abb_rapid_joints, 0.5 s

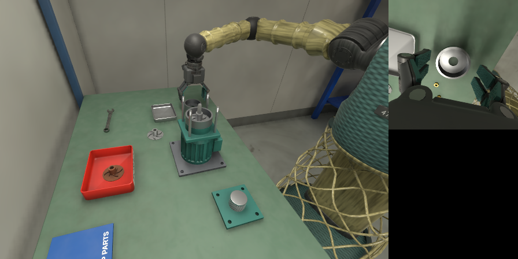R joints 147 95 29 121 -95 -89 -53, 522 -545 815, -1 0 -100, -99 15 1, 98. Torso joints 549. Camera 869 151 1234, -37 -70 -61, -90 43 5
MoveAbsJ [147.5,94.7,29.0,120.8,-95.2,-89.3,-53.0], vmax, fine, tool0;
g_MoveTo 97.7;
Set_torso [549.2];

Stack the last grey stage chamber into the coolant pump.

MoveAbsJ [146.1,94.3,27.3,120.5,-96.4,-86.3,-52.9], vmax, fine, tool0;
